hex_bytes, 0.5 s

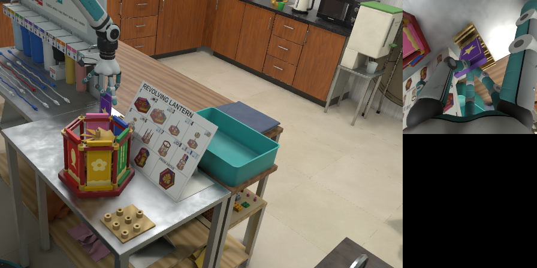R -285 718 1469, 0 100 0, 71 0 70, 8, tips 0 -13 146, 109 -35 133, 7 10 146, -6 10 146, -108 -35 133. Base. Camera 1715, 7 50 86, 99 -14 0

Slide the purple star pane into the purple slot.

8027FD66F800800800F378008647A47BA8178317C479A7AB8377AC7A9840815831800800800
